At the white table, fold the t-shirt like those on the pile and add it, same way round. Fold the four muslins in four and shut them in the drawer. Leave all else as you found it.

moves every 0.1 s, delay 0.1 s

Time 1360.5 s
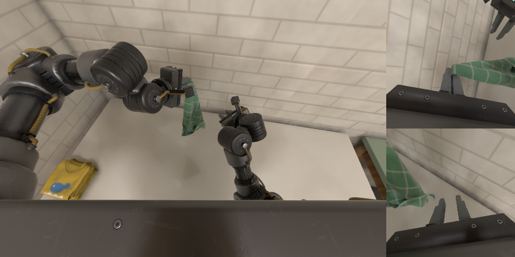C557 R539635356480562576585473545026e557642262 L500587358547540579488591461002e413560330 E500557

R486511484505518508500e508508469
R483507482507516511500e508506469
R480504480508513513500e509505470
R479502480508510513500e509504473
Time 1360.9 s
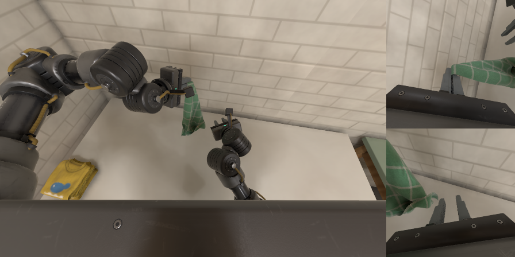C557 R534639350491556582595480523026e559645253 L500587358547540579488591461002e413560330 E500557

R480500482507508513500e508502478
R483499485506505511500e507501482
R487499489505503508500e505501487
R493499494
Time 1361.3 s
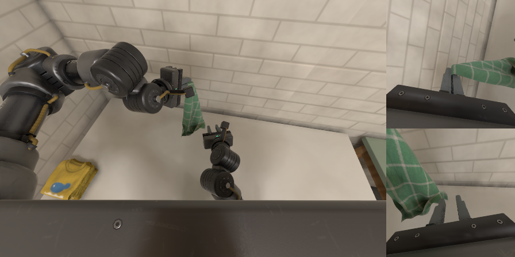C557 R526640342493546588599496510026e562646243 L500587358547540579488591461002e413560330 E500557

R498500498501500502500
hold
R501500500500500500500
hold
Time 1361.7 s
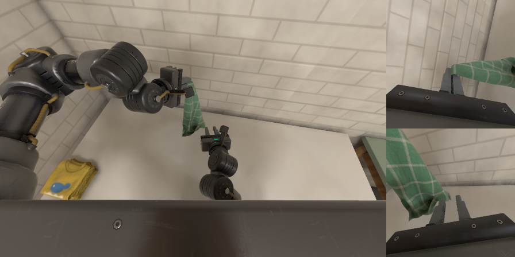C557 R524640341492544590600500509026e563646241 L500587358547540579488591461002e413560330 E500557

hold
L501500502e498500499
L503500505500499500500e499498501
L505500509e499495499
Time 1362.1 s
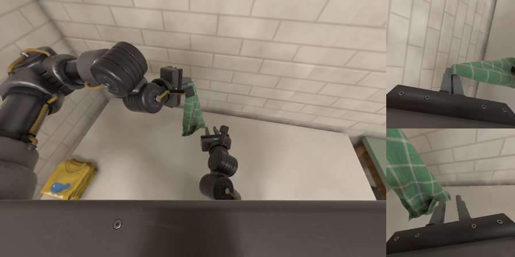C557 R524640341492544590600500509026e563646241 L501587359547540579488591461002e413560330 E500557

L507500511501498500500e502493502
L508500513501498499500e502491501
Re499500501 L509499514501497499500e505495502
L509500514501497500500e508501503
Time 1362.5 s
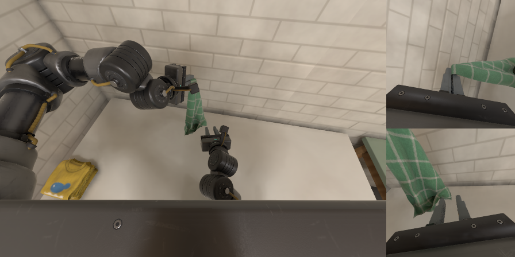C557 R524639341492544590600500509026e562646241 L504587364545538581490592462002e414556331 E500557

L510499513501497500500
L511500513501497500500
L511499513501497500500
L511500512501498500500
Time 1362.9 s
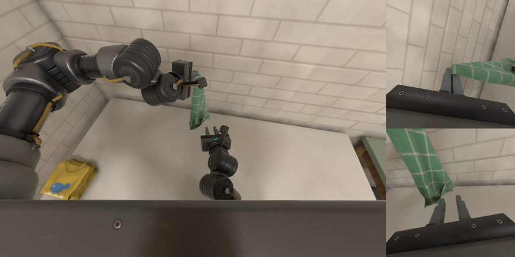C557 R524639341492544590600500509026e563646241 L508587369541537583492592462002e419558332 E500557

L511500511501498500500
L511499511501497499500
L512499510501497499500
L513500510501497500500
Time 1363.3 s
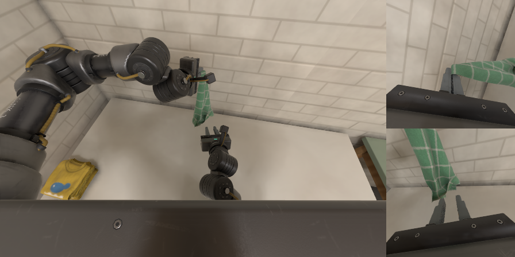C557 R524639341492544590600500509026e563646241 L513587374538536585494593463002e424560333 E500557

R500500500 L513500509501497500500
L514499509502497500500
L514500509502497500500e517506500
L514500507501497499500e517506500
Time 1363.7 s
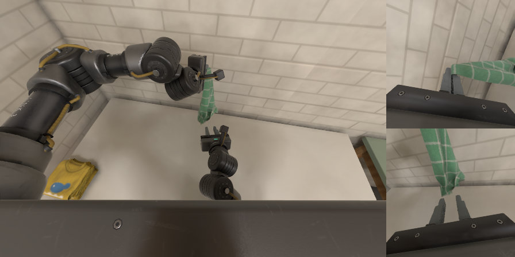C557 R524640341492544590600500509026e563646241 L518587378534534587496594465002e431561334 E500557

L513500506501497499500
L512499505501498500500
L509499504500498500500
L505500502500499500500
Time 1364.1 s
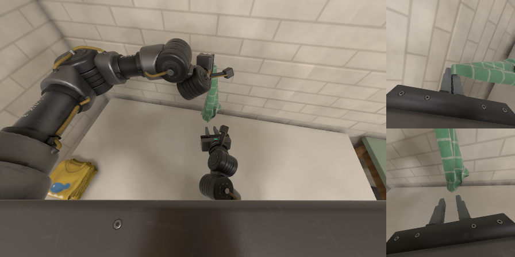C557 R524639341492544590600500509026e563646241 L523587381531533589498594466002e436561334 E500557

L501500500
hold
hold
hold
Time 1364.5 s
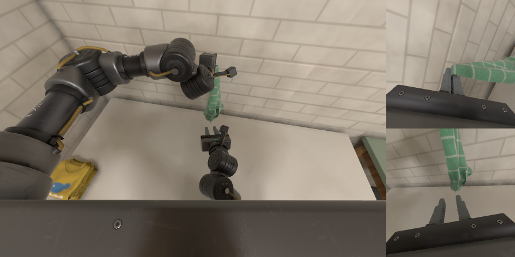C557 R524639341492544590600500509026e563646241 L524587381531533589498594466002e438561334 E500557

hold
hold
hold
hold
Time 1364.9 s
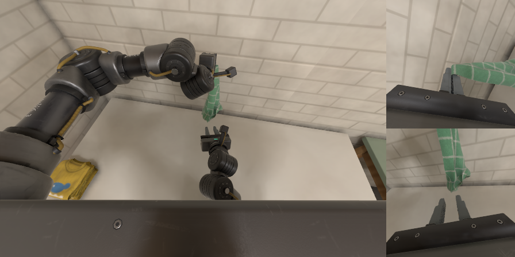C557 R524639341492544590600500509026e563646241 L524587381531533589498594466002e438561334 E500557

hold
hold
hold
hold
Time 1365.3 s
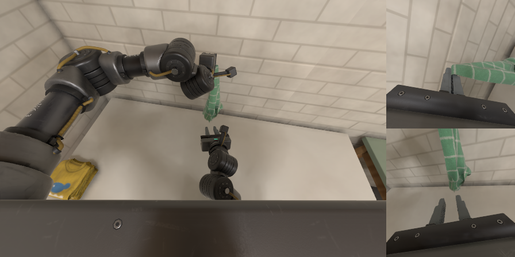C557 R524639341492544590600500509026e563646241 L524587381531533589498594466002e438561334 E500557

L500500500
hold
hold
hold
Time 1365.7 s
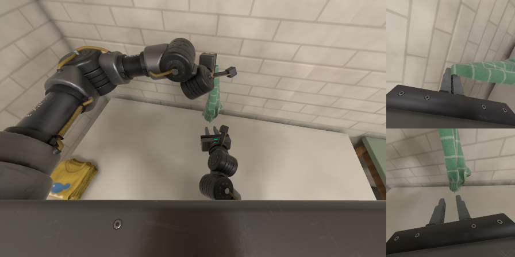C557 R524639341492544590600500509026e563646241 L524587381531533589498594466002e438561334 E500557

hold
hold
hold
hold
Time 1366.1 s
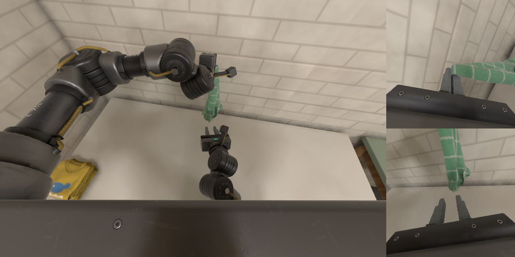C557 R524639341492544590600500509026e563646241 L524587381531533589498594466002e438561334 E500557

hold
hold
hold
hold
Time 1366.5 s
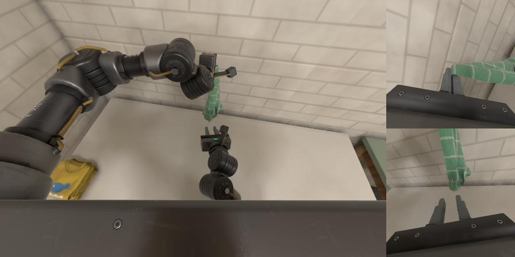C557 R524639341492544590600500509026e563646241 L524587381531533589498594466002e438561334 E500557

hold
hold
hold
R501501502
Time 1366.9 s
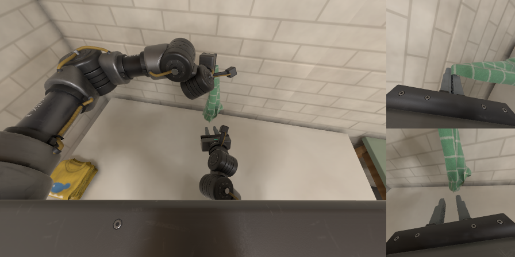C557 R524639341492544590600500509026e563646241 L524587381531533589498594466002e438561334 E500557

R501502505499501500500
R502504508498501500500
R502505510498501500500
R503506511498502500500
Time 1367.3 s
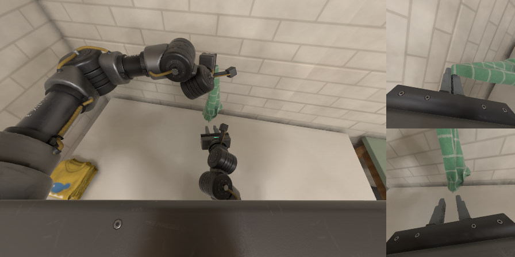C557 R525641344493545589600500508026e563646244 L524587381531533589498594466002e438561334 E500557

R503506512498502500500
R502506512498502500500
R502507512497501500500
R502507512497501500500
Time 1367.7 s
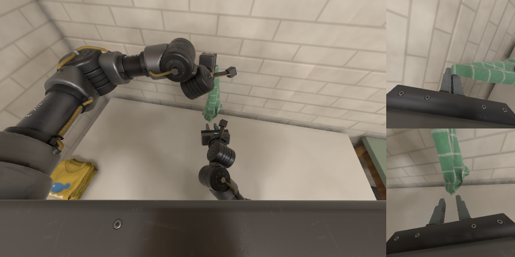C557 R526644349495548587600500505026e562645249 L524587381531533589498594466002e438561334 E500557

R501507512498502500500
R501506512498502500500
R501506512498501500500
R500507512498500500500
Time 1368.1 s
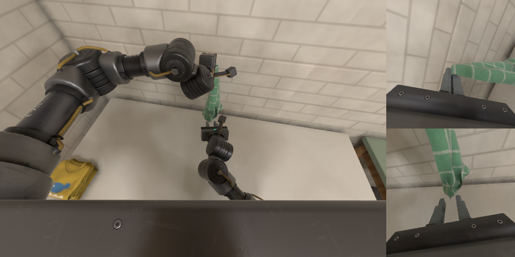C557 R526647354497551586600500503026e561645253 L524587381531533589498594466002e438561334 E500557

R500507512498500500500
R500506511498501500500
R499506510498501500500
R498504508
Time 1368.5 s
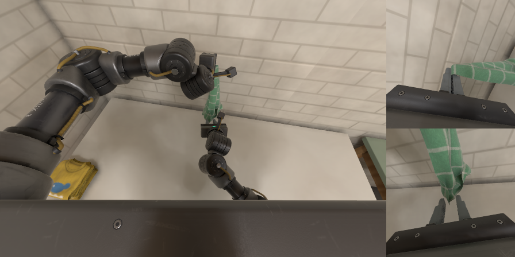C557 R526649359498553584600500502026e561644257 L524587381531533589498594466002e438561334 E500557

R499503505499500500500
R500502503
R500501501
hold
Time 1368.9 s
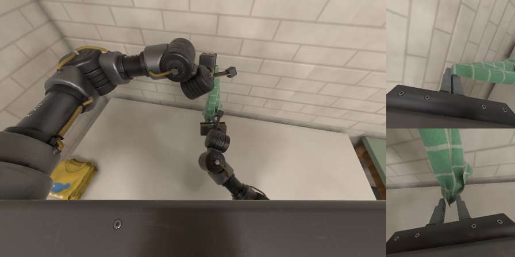C557 R526650360498554584600500502026e561644258 L524587381531533589498594466002e438561334 E500557

hold
R498499500500500500486
R497499500499500499474
R496500501
R496500501500500500500
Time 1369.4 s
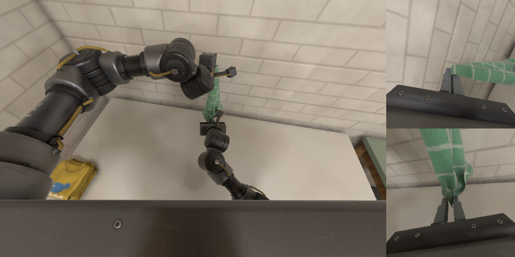C557 R525650360498555584600500502006e560644259 L524587381531533589498594466002e438561334 E500557

hold
hold
hold
hold
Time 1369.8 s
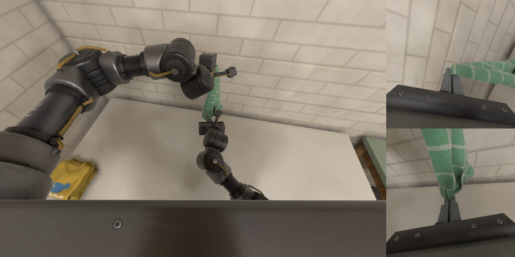C557 R524650361498555584600500502002e559644259 L524587381531533589498594466002e438561334 E500557

hold
hold
hold
hold
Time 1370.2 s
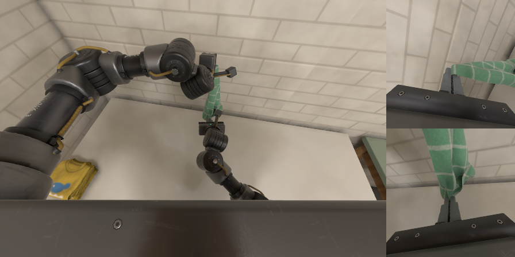C557 R524650361498555584600500502002e559644259 L524587381531533589498594466002e438561334 E500557

hold
hold
hold
hold
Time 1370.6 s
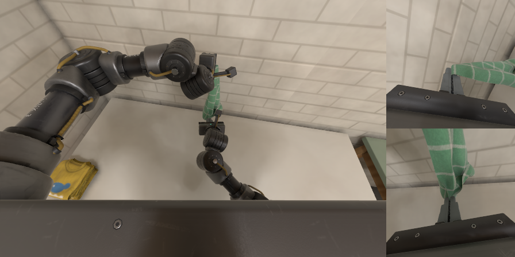C557 R524650361498555584600500502002e559644259 L524587381531533589498594466002e438561334 E500557

hold
hold
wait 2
R504498500501498497500 L498500499
R510496499501497495500e513500503 L496499498
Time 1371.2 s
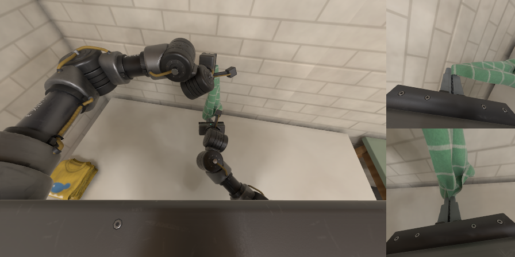C557 R524650361498555584600500502002e560644259 L524587381531533589498594466002e438562334 E500557

R516493499501495492500 L493499497
R520490499502494490500 L491499497
R522489499502492488500 L490500497499500500500
R523488499502492487500 L489499496
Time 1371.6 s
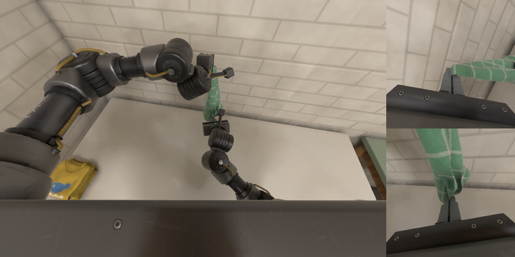C557 R531647360498553585599487510002e569644260 L521587380531533589498594466002e435564333 E500557

R523488500503492486500 L489500495499500499500
R523487500503492486500 L490500496
R522486501503491486500 L490500496
R520486501502492487500 L490499496e496501499
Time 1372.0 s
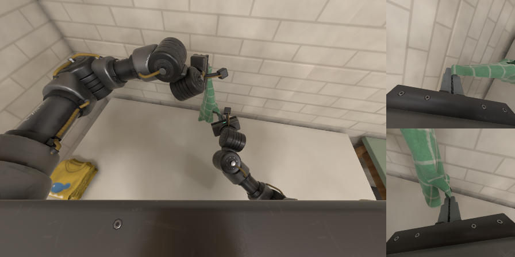C557 R540643360498550586593470519002e577643261 L517587379531534589499594465002e433566333 E500557

R520486501502492487500 L490500496499500500500e496497500
R519485502502492487500 L491500496e495494501
R519484502503491486500 L491502495e495494501
R519484502503492487500 L491502496499500500500e494493501
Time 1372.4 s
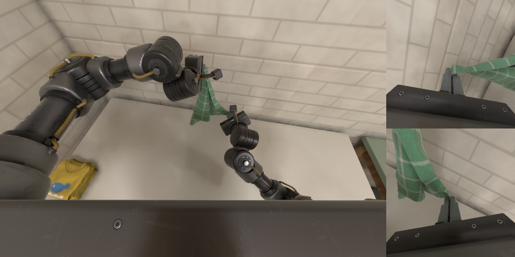C557 R548637361497548588583452529002e588641263 L513587377532534588499593464002e431566333 E500557

R519484502503492487500 L491503496499501500500e491494500
R518483503502491487500 L492504496e492493500
R517482504502491487500 L491505495499500500500e493493501
R516481504503491487500 L491506495e493494501
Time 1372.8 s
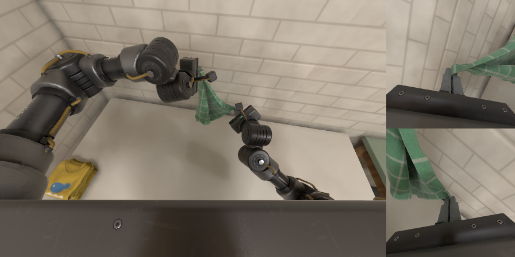C557 R557629362495545589566434537002e607634267 L509588375532535588499593463002e427562333 E500557

R514482503503491487500 L493506495499500500500e492495500
R513482503503491487500e547468515 L493507496e491496499
R511482504502492487500 L492507496499501499500e489495498
R509484505502491486500 L492510496e489497498
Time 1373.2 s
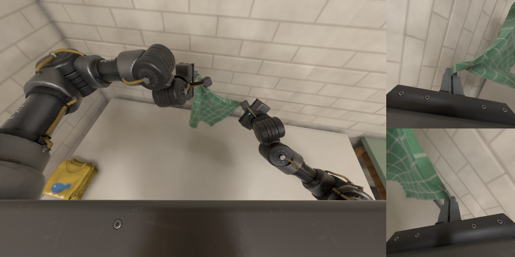C557 R562623364493542590550423540002e621625270 L506591373532536588499593462002e424561333 E500557

R508484505502491486500 L494511497e489501497
R507485504502491487500 L494514496499500500500
R506485505502491487500 L495517495
R506486505502491487500 L495520495499501499500e477510492
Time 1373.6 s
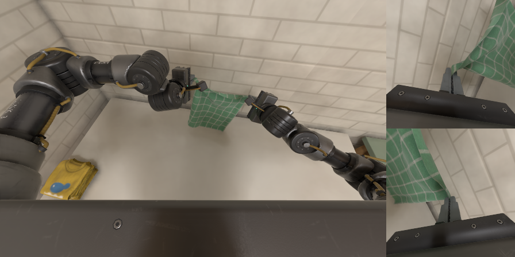C557 R566615366491541591528414542002e637606277 L503595372533537587499592461002e420561332 E500557

R505488505502492487500 L495522497498501499500
R504488505502493488500 L495521497
R503490504501494491500 L497516497
R503493503501495493500 L498512497
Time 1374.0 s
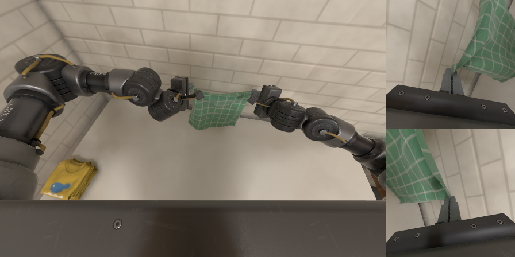C557 R569609369488540591506409541002e644592282 L502605370534538586500592460002e412561330 E500557

L500507498
hold
hold
R499499500
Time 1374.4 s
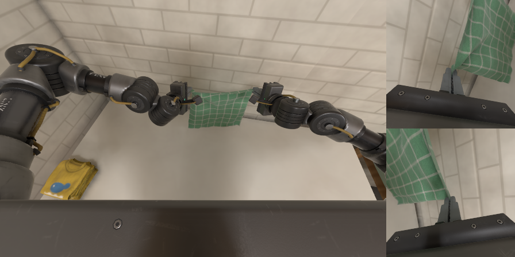C557 R569608369486540591500409540002e644591283 L501608369534538586500592460002e412558330 E500557

hold
hold
hold
hold
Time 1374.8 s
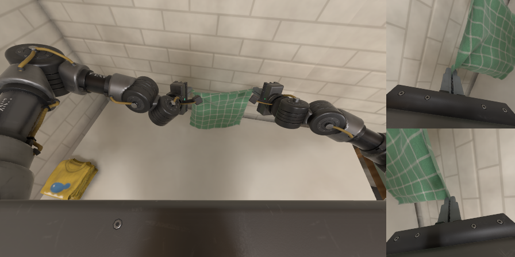C557 R570608369486540591500409540002e644591283 L501608369534538586500591460002e412558330 E500557

hold
L499500500
B498500500
B489500500
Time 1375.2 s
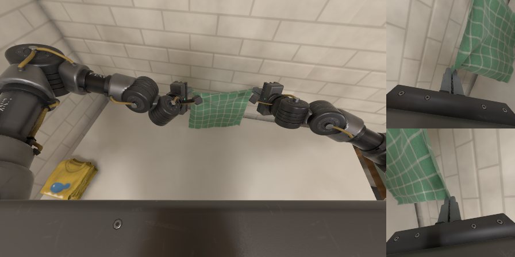C557 R570608369486540591500409540002e644591283 L501608369534538586500591460002e412558330 E500557

B475500499
B461500496
B450501493
B444501493
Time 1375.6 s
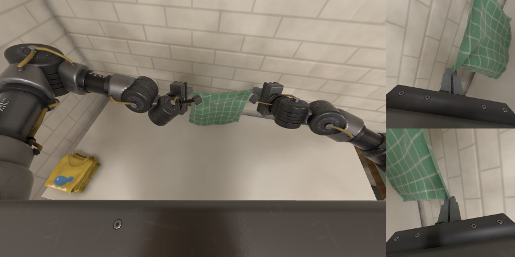C557 R570608369486541590500409541002e645591278 L501608369534539586500591459002e413557325 E500557

B443501495
B448501497
B456501497
B469501498
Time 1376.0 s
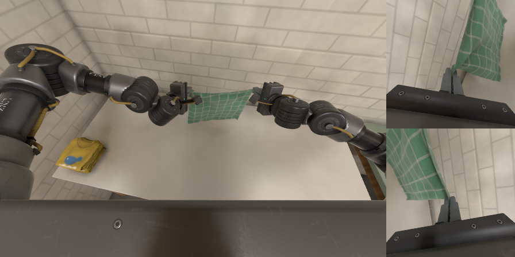C557 R569607370486540591500408540002e644591282 L501607370534538586500592460002e412558329 E500557

B485501499
B496501493
B501501479
L501502505 B501501462
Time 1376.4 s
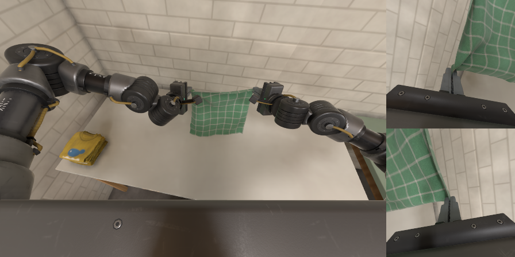C556 R570607370486540591500408540002e645591284 L501607370534538586500592460002e412558332 E500557

R502500499 B500501448
R504498495 L503498496 B500501444
L503498496500500500500 B500501447
L500500499 B500501458
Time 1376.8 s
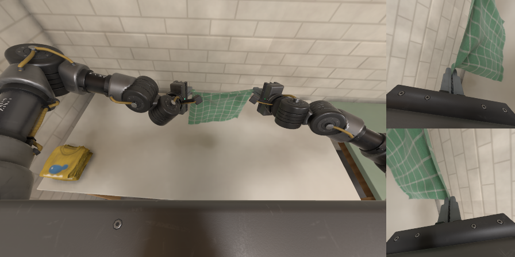C557 R570608369486540591500409540002e645591280 L501607370534538586500592460002e414558332 E500557

R497500503 B500501476
R496500503
R496500501 L496500500
hold
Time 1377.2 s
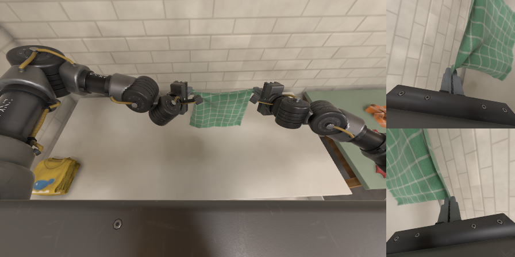C557 R570608369486540591500409541002e644591282 L501608369534538586500591459002e412559330 E500557

R500499499 L500499499
hold
hold
hold
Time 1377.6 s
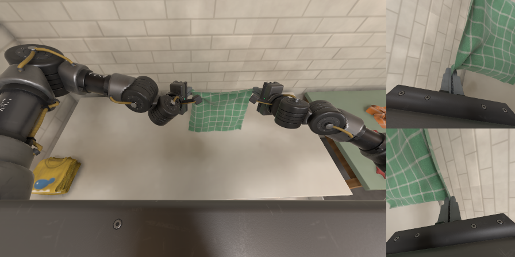C557 R569608370486540591500409540002e644591283 L501607370534538586500591459002e412558330 E500557

hold
hold
hold
B500500500
